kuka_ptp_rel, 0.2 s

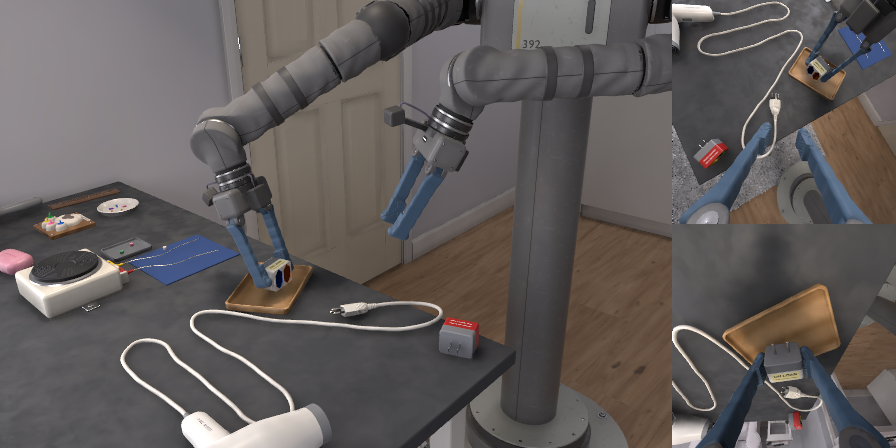R joints 88 0 123 57 60 93 12, 621 -399 45, 5 36 -93, -99 14 0, 48. L joints 80 3 -88 73 -123 72 -7, 589 -181 154, 19 -42 -89, -85 -52 7, 38. Camera 1461 107 545, -84 -38 -39, -39 92 -5

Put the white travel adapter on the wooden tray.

R: PTP_REL {A1 -1.04, A2 0.49, A3 0.11, A4 -1.32, A5 0.59, A6 -0.55, A7 0.58}
R: GRIP(38.4)
